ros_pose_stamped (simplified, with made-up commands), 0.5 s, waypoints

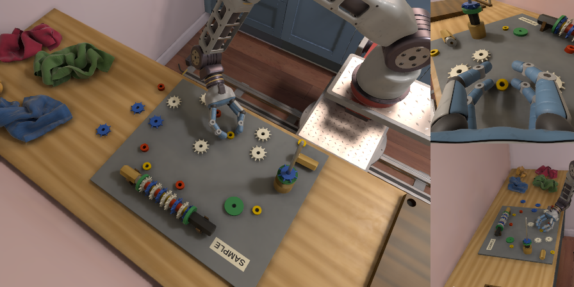R 670 -311 43, 53 72 -44, 81 -59 1, 33, tips 18 -25 146, 18 25 147, -18 24 147, -18 -25 147. Base. Camera 1074 -55 853, -37 -30 -88, -57 82 -4
pose: {position: {x: 0.6704, y: -0.3107, z: 0.0435}, orientation: {x: -0.755, y: -0.388, z: -0.473, w: 0.236}}
gripper: {position: 0.0333}
thumb: {thumb_x: 0.0184, thumb_y: -0.0247, thumb_z: 0.1463}
index: {index_x: 0.0184, index_y: 0.0246, index_z: 0.1469}
middle: {middle_x: -0.0184, middle_y: 0.0245, middle_z: 0.1467}
ring: {ring_x: -0.0184, ring_y: -0.0248, ring_z: 0.1467}
base: {forward: 0.0000, left: 0.0000, turn_left: 0.000}

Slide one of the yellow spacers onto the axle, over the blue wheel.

pose: {position: {x: 0.6700, y: -0.3114, z: 0.0384}, orientation: {x: -0.753, y: -0.386, z: -0.476, w: 0.239}}
gripper: {position: 0.0298}
thumb: {thumb_x: 0.0184, thumb_y: -0.0217, thumb_z: 0.1463}
index: {index_x: 0.0184, index_y: 0.0206, index_z: 0.1469}
middle: {middle_x: -0.0184, middle_y: 0.0205, middle_z: 0.1467}
ring: {ring_x: -0.0184, ring_y: -0.0216, ring_z: 0.1465}
